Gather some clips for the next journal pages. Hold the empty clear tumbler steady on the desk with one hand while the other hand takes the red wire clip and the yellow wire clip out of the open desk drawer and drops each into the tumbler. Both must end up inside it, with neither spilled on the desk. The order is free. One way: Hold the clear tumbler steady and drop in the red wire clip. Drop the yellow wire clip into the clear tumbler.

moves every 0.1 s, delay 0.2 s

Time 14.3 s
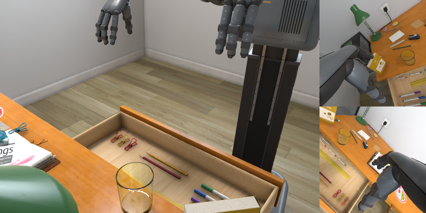C530 R465565481499600500455499411096t517487622i529606624m506607625r482607621e499540587 L537541394499600500545500589096t517513622i529394623m506393625r482393621e635513414

hold
Rm500498500
Rm500481499r501490501
Rm500456486r504458495
Ri500499500m500445464r505437468
Rm500458457r504449448
Rm500481469r501477454
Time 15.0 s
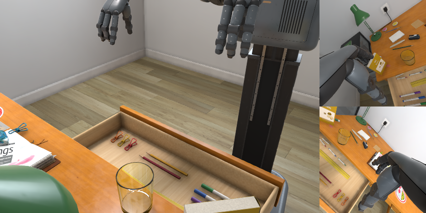C530 R465565481499600500455499411085t517487622i529606624m506573617r485578620e499540587 L537541394499600500545500589096t517513622i529394623m506393625r482393621e635513414

hold
Rm500499494r500500492
R500500500m500500495
R500503500 L500503500
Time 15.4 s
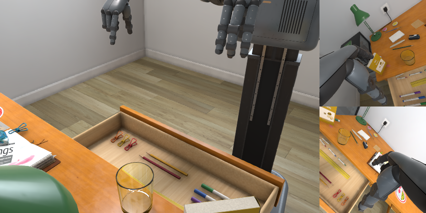C530 R465565481499600500455499411070t517487622i529605624m506544579r487540569e499540587 L537541394499600500545500589096t517513622i529394623m506393625r482393621e635513414

R500509500e500509500 L500509500e500509500
R500517500e500518500 L500517500e500518500
R500523500e500522500 L500524500e501523500
R500526500e501522501 L500526500e501523499
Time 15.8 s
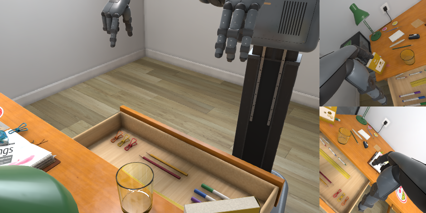C530 R465568481499600500455499411070t517487622i529605624m506544575r487540567e499541587 L537544394499600500545501589096t517513622i529394623m506393625r482393621e635515414

R501522500e500521500 L500522500e500521500
R500519500e500520500 L500519500e500520500
R500517500e500519500 L501517500e500519500
R500511500e499517499 L501511500e500515501
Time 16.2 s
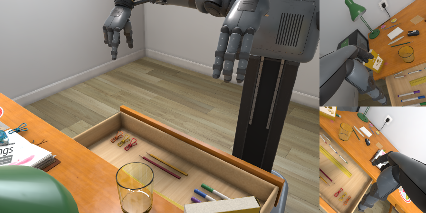C530 R465579481499600500455499411070t517487622i529605624m506544575r487540567e500551588 L536555394499600500545500589096t517513622i529394623m506393625r482393621e635525414

L500503500
hold
hold
hold
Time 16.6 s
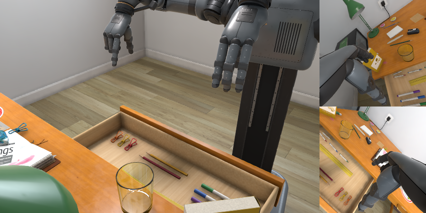C530 R465583481499600500455499411070t517487622i529605624m506544575r487540567e499558587 L536558394499600500545500589096t517513622i529394623m506393625r482393621e635531414

hold
R500504499500497500500t500505501i499490501 L497506498501499502500
R500508499500494500500t500510502i498485502 L494511497501498505500
R500512498500491500500t500510501i499485501 L492516495502497508500
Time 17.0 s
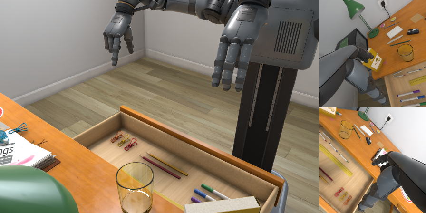C530 R465583481499600500456499410070t517487622i529604624m506544575r487540567e499557587 L536559394499600500545501589096t517513622i529394623m506393625r482393621e635531414

R501515497500488500500t500512500i499487500 L490519494502496510500
R501518497500486500500t500512500i499489500 L488523493503495512500
R501519497499484500500t500512500i499489500 L486525493503494513500
R500520497499483500500t500514500i499488500 L485527492504494514500
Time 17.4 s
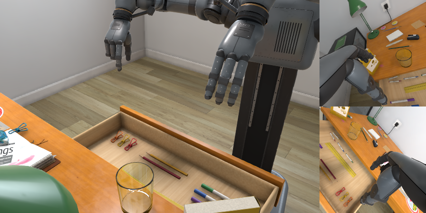C530 R465589480499600500470500405046t517501623i527585625m506544575r487540567e499558587 L532566392486599502540504592096t517513622i529394623m506393625r482393621e636535413

R500520497500483500500t500512500i499488500e496496496 L484528492504494515500
R501520497500483500500t500510500i499492500e494495494 L485529492504494515500e502513497
R501520497500483500500t500508500i500494500 L485528492503494514500e501521498
R501520497500483500500t500508500 L485527492503494515500e500529498
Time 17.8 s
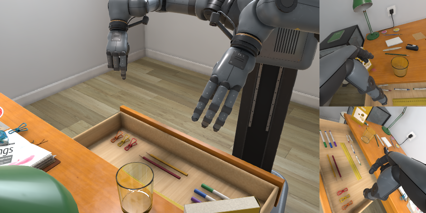C530 R465598478499600500496500400024t517516624i526571625m506544575r487540567e498558586 L524578388465593506530506595096t517513622i529394623m506393625r482393621e638544411

R501520497500483500500t500501500i500495499e491496490 L485529493504494515500
R501520496500483499500t500508498i499488497m500500498r500500498 L485527492504493515500
R501520496500483500500t500503500i500501500m500500501r500500501 L485528492503493514500
R501520497500483500500t500505499i500498499m500501500r500500499 L484529493503494515500
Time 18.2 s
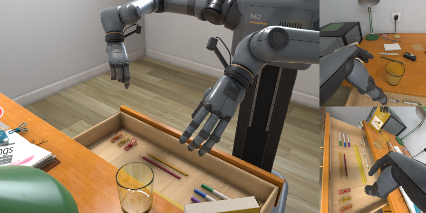C530 R466607477499600500522500402015t517523624i525565625m506544575r487540567e495558582 L517590385444583506520506598096t517513622i529394623m506393625r482393621e638554410

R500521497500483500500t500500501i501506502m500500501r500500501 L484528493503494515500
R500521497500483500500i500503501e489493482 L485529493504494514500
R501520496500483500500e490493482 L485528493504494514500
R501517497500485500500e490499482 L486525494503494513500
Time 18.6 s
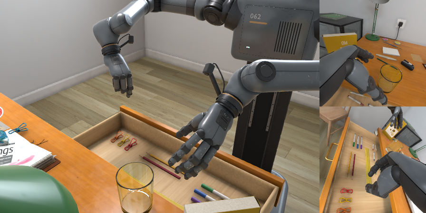C530 R466615475500600500544500410009t517528623i525563624m506544575r487540566e491555575 L510601381429570504510505599096t517513622i529394623m506393625r482393621e635564411

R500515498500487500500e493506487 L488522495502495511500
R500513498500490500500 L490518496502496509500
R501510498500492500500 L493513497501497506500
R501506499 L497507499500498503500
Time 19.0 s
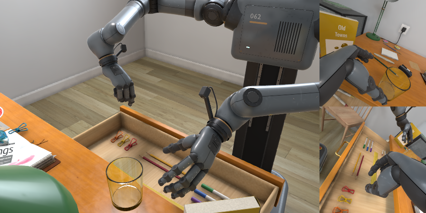C530 R466624474500600500565500424011t517527624i525566625m506544575r487540567e487555568 L503612378416554501501501600096t517513622i529394623m506393625r482393621e631576415

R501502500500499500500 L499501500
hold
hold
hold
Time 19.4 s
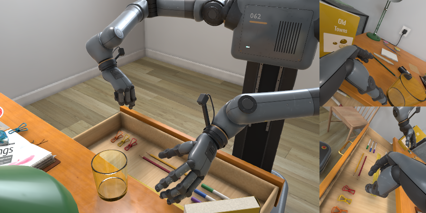C530 R466626474500600500569500427011t517527624i525566625m506544575r487540567e486559566 L501615377414550499499500600096t517513622i529394623m506393625r482393621e629579417

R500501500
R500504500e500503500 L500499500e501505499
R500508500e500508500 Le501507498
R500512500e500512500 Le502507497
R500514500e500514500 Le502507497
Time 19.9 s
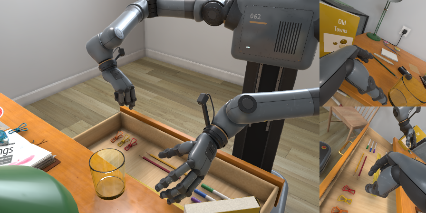C530 R466627474500600500569500427011t517527624i525566625m506544575r487540567e486559566 L501615377414550499499500600096t517513622i529394623m506393625r482393621e629580417

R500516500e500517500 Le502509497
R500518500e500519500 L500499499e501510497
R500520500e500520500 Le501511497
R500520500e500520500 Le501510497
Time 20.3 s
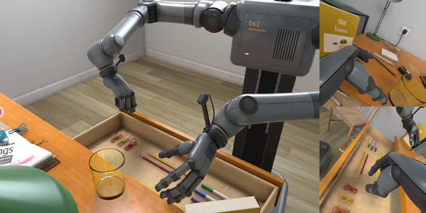C530 R466632474500600500569500427011t517527624i525566625m506544575r487540567e486566566 L501615377414550499499500600096t517513622i529394623m506393625r482393621e630584416

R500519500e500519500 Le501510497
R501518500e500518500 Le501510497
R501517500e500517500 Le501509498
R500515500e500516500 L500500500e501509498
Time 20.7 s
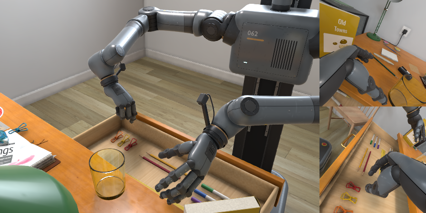C530 R466642474500600500569500427011t517527624i525566625m506544575r487540567e486575566 L501615377414550499499500600096t517513622i529394623m506393625r482393621e630589414

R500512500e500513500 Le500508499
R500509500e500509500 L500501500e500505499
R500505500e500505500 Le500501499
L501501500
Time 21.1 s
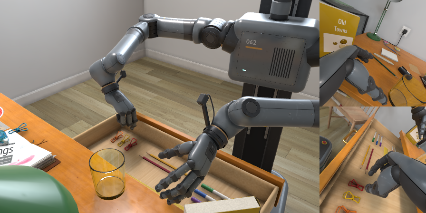C530 R466649474500600500569500427011t517527624i525566625m506544575r487540567e486582566 L501615377414550499499500600096t517513622i529394623m506393625r482393621e630593414

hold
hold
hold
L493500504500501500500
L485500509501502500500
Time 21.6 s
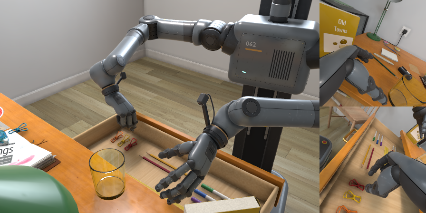C530 R466650474500600500569500427011t517527624i525566625m506544575r487540567e486583566 L501615377414550499499500600096t517513622i529394623m506393625r482393621e630593413

R500501500 L478499513500503500500
L472499516500504501500
L467502517500505502500
L463506517500505504500
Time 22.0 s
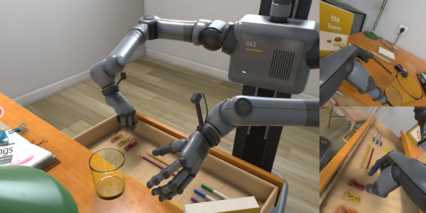C530 R466650474500600500569500427011t517527624i525566625m506544575r487540567e486583566 L495615380414550501502500600096t517513622i529394623m506393625r482393621e625592415

L463515513501503507500
R501500500499499500500 L466521507501500509500e467506523
L471520504501500508500e469503523
L476514503500500507500e473502523
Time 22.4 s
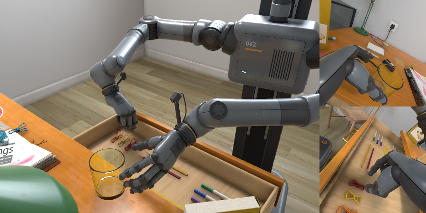C530 R466650474500600500569500427011t517527624i525566625m506544575r487540567e486583566 L480618387411545508508500600096t517513622i529394623m506393625r482393621e612594421

L482510502500499505500
L488506501500499504500
L495504500
hold
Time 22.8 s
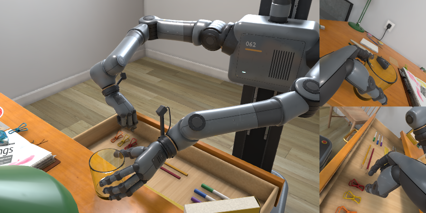C530 R467650474500600500569500428011t517527624i525566625m506544575r487540567e486583566 L468624388407536508509500600096t517513622i529394623m506393625r482393621e599594431

L500500500
Lt500498501i500502501m500503500r500503500
Lt500496501i500504501m500505500r500505500
R500500499 Lm500505500r500505500
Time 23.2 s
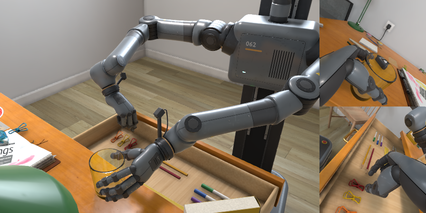C530 R467650474500600500569500428011t517527624i525566625m506544575r487540567e486583566 L467625388406534507508500600096t517513622i529394623m506393625r482393621e597595433

Lt500496501i499505501m500505500r500505500
Lt500492501i499506500m500505500r500505500
Lm500505500r500505500
Lt500497500i500499500m500505500r500505500
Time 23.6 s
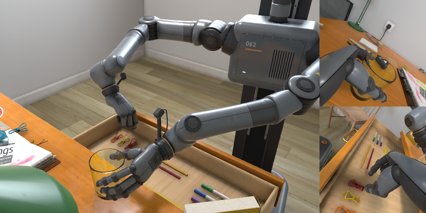C530 R467650473500600499569500428011t517527624i525566625m506544575r487540567e486583566 L467625388406534507508500600093t517508623i529399625m506399625r483399621e597595433

Lt500502500m500505500r500505500
Lm500505500r500505500
Lt500497500i500503500m500501500
Lt500490501i500505501
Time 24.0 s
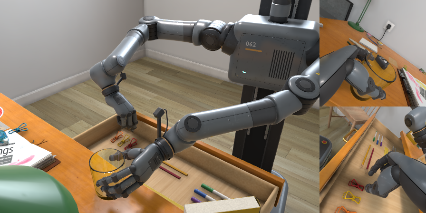C530 R467650473500600500569500428011t517527624i525566625m506544575r487540567e486583566 L467625388406534507508500600086t517505624i528400625m506405625r483406621e597595433

Lt500487501i500506501m500501500
Lt500489501i500505501m500503500r500502500
Lt500489501i500506501m500504500r500503500
Lt500490501
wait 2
L504500498
L507500495
L511500492
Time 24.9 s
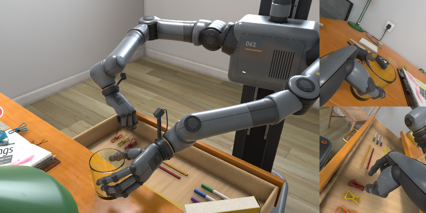C530 R467650473500600500569500428011t517527624i525566625m506544575r487540567e486583566 L467625388406534507508500600081t517502624i528403625m506405624r483408621e597595433

L514500489
L515500489
L514500490
L512500492
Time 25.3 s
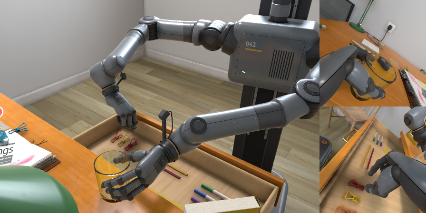C530 R467650473500600499569500428011t517527624i525566625m506544575r487540567e486583566 L471625386406534507508500600081t517502624i528403625m506406625r483408621e602596429

L509501494
L505501496
hold
hold
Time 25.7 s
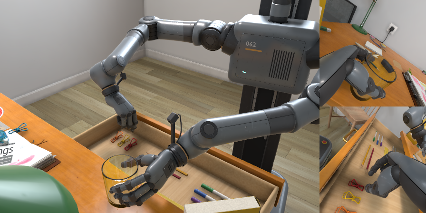C530 R467650473500600499569500428011t517527624i525566625m506544575r487540567e486583566 L476625382406534507508500600081t517502624i528403625m506406625r483408621e607597425

hold
R501504501
R503512503
R506521504
R507528505500499500500 L500500500
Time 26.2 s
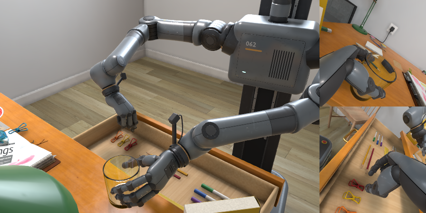C530 R467651474500600500569500428011t517527624i525566625m506544575r487540567e486583566 L477625382406534507508500600081t517502624i528404625m506406624r483408621e607597425

R505530505
R503528502
R501523500
R501513500
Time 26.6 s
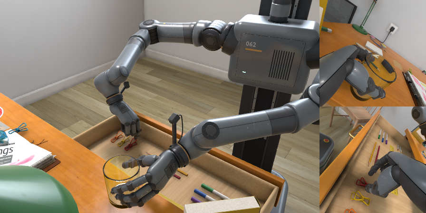C530 R469662476500600500570500429011t517527624i525566625m506544575r487540567e486589567 L477625382406534507508500600081t517502624i528404625m506406624r483408621e607597425

R501505500t500506500i500494500
R500502500
Ri500494500
Rt500501500
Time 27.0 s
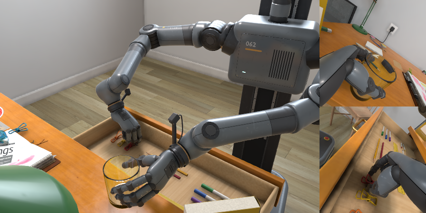C530 R470669476500600500570500429010t517528624i525565625m506544575r487540567e487593566 L477625382406534507508500600081t517502624i528404625m506406624r483408621e607597425

Rt501504499i500495498m500500499r500500499
R500501500t501505498i500495498m500500497r500500497
Rt501507498i500494498
Rm500500497r500500497
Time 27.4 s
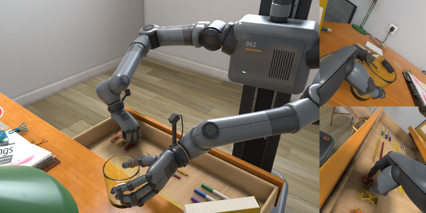C530 R470669476500600499570500429004t517531624i525560625m506544575r487540567e487593566 L477625382406534507508500600081t517502624i528404625m506406624r483408621e607597425

Rm500500497r500500497
R500501500m500500497
Rm500500497r500501498
R500501500t501506499m500500497r500501498
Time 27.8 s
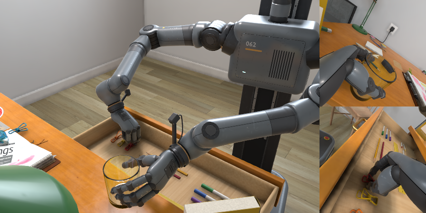C530 R469669476500600500570500429003t517532623i525559625m506544571r487540563e487593566 L476625382406534507508500600081t517502624i528404625m506406624r483408621e607597425

Ri500495499
hold
Rr500501499
Ri500494498
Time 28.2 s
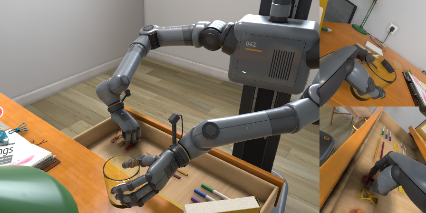C530 R469670476500600500570500429002t517533623i525559625m506544567r487541560e487594566 L477625382406534507508500600081t517502624i528404625m506406624r483408621e607597425

hold
Rt501506498m500501499r500500499
hold
hold
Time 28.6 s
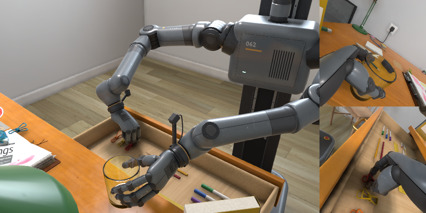C530 R469670476500600500570500429001t517533623i525558625m506544567r487542559e487594566 L477625382406534507508500600081t517502624i528404625m506406624r483408621e607597425

R501495500m500500499
R501488500
R500480500
R499472498
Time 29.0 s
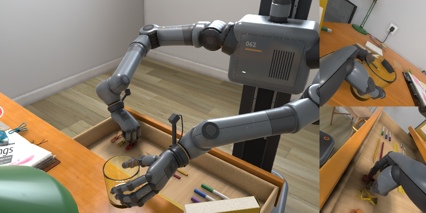C530 R470668476500600499570500429001t516533623i524558625m506545566r487542558e487593566 L476625382406534507508500600081t517502624i528404625m506406624r483408621e607597425

R500465494500501500500
R500459487500503500500e497478498
R501457480500505500500e496480493
R501456475500507499500e495483489
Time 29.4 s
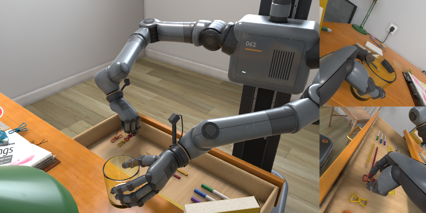C530 R470655474500600499569500428001t516533623i524558625m506545565r487542558e486587567 L476625382406534507508500600081t517502624i528404625m506406624r483408621e607597425

R501456473501507499500e495489488
R501456472501507500500e495492487
R502457471500507500500
R502458470500507500500
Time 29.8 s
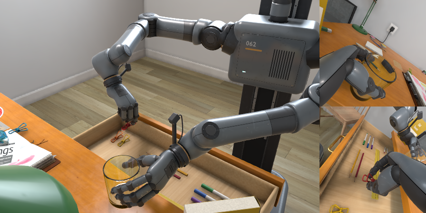C530 R470635463500600500561500421001t516533623i524558625m506545565r487542558e484579563 L477625382406534507508500600081t517502624i528404625m506406624r483408621e607597425

R501460467500508500500 Li500504500r500503501
R501463463500508500500
R502467459499508500500
R503472456499508500500
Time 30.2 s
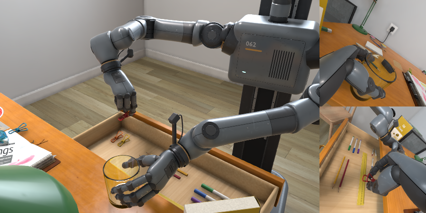C530 R471617449500600501551500414001t516533623i524558625m506545565r487542558e481580554 L476625382406534507508500600081t517502624i528404625m506406624r483408621e607597425

R503476453500508500500
R503481451500508501500 Li501503501r500502500
R503487449500508501500
R503491449499508501500
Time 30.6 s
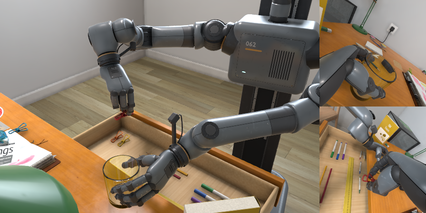C530 R472605430501600501540500409001t516533623i524558625m506545565r487542558e478584536 L476625382406534507508500600080t517502624i528404625m506406624r483408621e607597425

R503495448499507501500
R503499448499507501500
R503501449499507501500
R502503451499507501500e517491457
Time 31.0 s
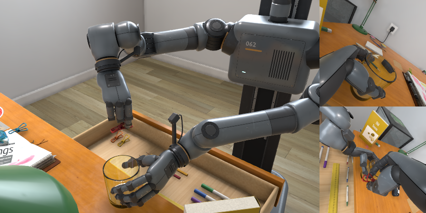C530 R474602407501600501530501405001t516533623i524558625m506545565r487542558e481585513 L476625382406534507508500600081t517502624i528404625m506406624r483408621e607597425

R502509459499507500500
R501514468499506500500
R500516478499504501500
R499514487499503501500
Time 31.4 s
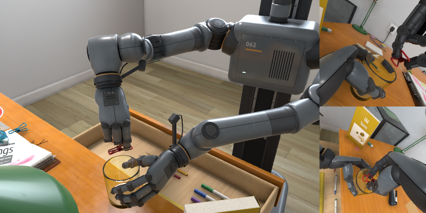C530 R476604388501600501520501402001t516533623i524558625m506545565r487542558e488582494 L477625382406534507508500600081t517502624i528404625m506406624r483408621e607597425

R499508494
hold
hold
L501500499501500500500
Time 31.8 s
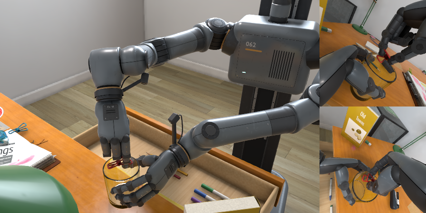C530 R476609382500600500516500401001t516533623i524558625m506545565r487542558e492583489 L476625382406534507508500600081t517502624i528404625m506406624r483408621e607597425

hold
hold
R500505500 L500501500
R499510501t501505499i500496499
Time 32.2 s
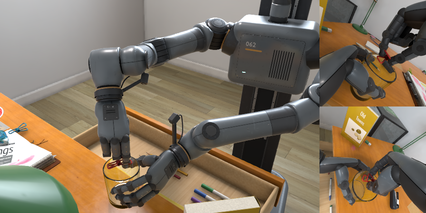C530 R476609383500600500516500401001t516533623i524558625m506545565r487542558e492583489 L477625382406534508508500600081t517502624i528404625m506406624r483408621e607597425

R499511501t500502500i500499500
R500509501t500499500i500501500
R500506500t500499500i500501500
Rt500498500i500502500
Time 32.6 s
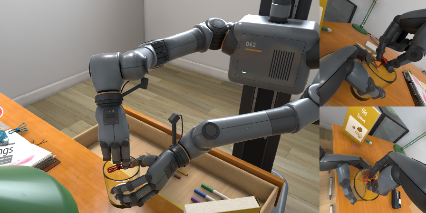C530 R476612383500600500516500401002t516533623i525559625m506545565r487542558e492585490 L476625382406534508508500600081t517502624i528404625m506406624r483408621e607597425

Rt500498500i500502500
Rt501494500i501506500m500500502r500500501
Rt501492500i501509500m500499505r500499504
Ri501508500m500500506r500498506
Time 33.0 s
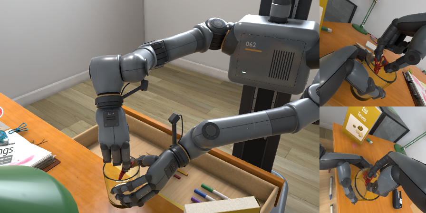C530 R476613383500600500516500401006t516530623i525561625m506545565r487542558e492586490 L477625382406534508508500600081t517502624i528404625m506406624r483408621e607597425

Rt500496500m500500506r500499505 L500500500
Rt500498500i500502500m500500505r500499504
hold
Rr500500502
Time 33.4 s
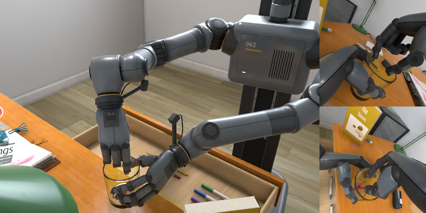C530 R476613383500600500516500401017t517523623i526570625m506544572r487540564e492586490 L477625382406534507508500600081t517502624i528404625m506406624r483408621e607597425

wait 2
R500492504500499500500
R499484510500497500500 Lt499489501i501503501
R497479518500496500500 Li501503501
R496480527500495500500 Li501504501r500502500
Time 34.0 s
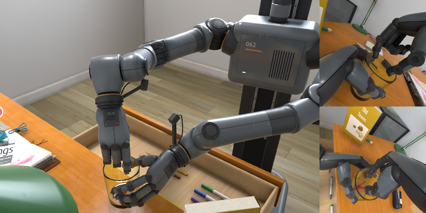C530 R476612383500600500517500401018t517522623i526570625m506544575r487540567e491586490 L477625382406534508508500600081t517502624i528404625m506406624r483408621e607597425

R494486538500493500500 Li501504500
R492493548500493499500t500503500i500497500 Lt500489501i501504500
R492498552501493499500t500502500i500498500 Li501504500
R492501554501492499500t500506499i499494499m500500498r500500498e487501549 Li501503501
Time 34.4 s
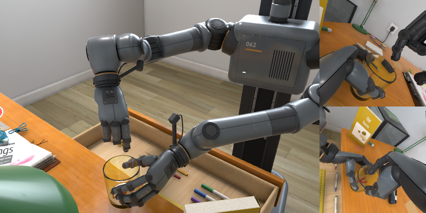C530 R474604395499600500525500403018t517522623i526570625m506544575r487540567e486585500 L477625382406534508508500600081t516502624i528404625m506406624r483408621e607597425

R492503553500492499500t500499500i500499500m500500501r500500501e490498549 Li501503501r500503500
R492506553501492499500t500503499i500497499m500499500r500500499e494497550 Li501503501r500503500
R492510552501492499500t500500501i500500501m500500501r500500501 Lt501490501i501504501r500503500
R492514551500492499500t500501500i500499500 Li501504501r500503500
